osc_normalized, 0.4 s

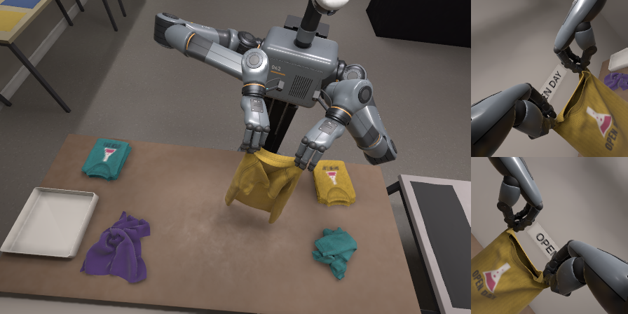R 534 -57 551, 43 0 -90, 82 41 39, 0, tips 16 47 120, 24 53 123, 6 58 125, -13 51 121. L 532 91 549, 42 -2 -91, -81 43 -39, 0, tips 16 -44 121, 24 -56 125, 6 -56 125, -13 -49 121. Base. Camera 884 -38 1085, -49 -9 -87, -30 95 7

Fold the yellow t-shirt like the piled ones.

[0.000, -0.005, -0.002, 0.000, 0.000, 0.000, 1.00, 0.000, 0.000, 0.000, 0.000, 0.000, 0.000, 0.000, 0.000, 0.000, 0.000, 0.000, 0.000, 0.000, 0.000, 0.000, 0.000, 0.000, 0.000, 1.00, 0.000, 0.000, 0.000, 0.000, 0.000, 0.000, 0.000, 0.000, 0.000, 0.000, 0.000, 0.000, 0.027, 0.002, 0.250]
